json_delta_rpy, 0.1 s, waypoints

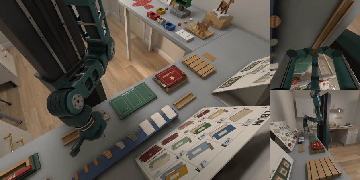R 135 -138 84, -27 29 -92, -82 42 38, 14, tips 0 -15 152, 14 8 152, -13 8 152. Base. Camera 367 -233 607, -28 50 -82, 88 47 -1

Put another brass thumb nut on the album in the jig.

{"arm": {"position": {"x": 36.5, "y": 62.0, "z": 10.7}, "rotation": {"roll": 8.0, "pitch": -3.7, "yaw": 21.7}, "grip": 0.00, "thumb": {"thumb_x": 0.0, "thumb_y": 6.9, "thumb_z": -3.2}, "index": {"index_x": -10.3, "index_y": -6.6, "index_z": -5.3}, "middle": {"middle_x": 10.0, "middle_y": -5.4, "middle_z": -5.2}}, "base": {"forward": -0.2, "left": 0.0, "turn_left": 0.0}}
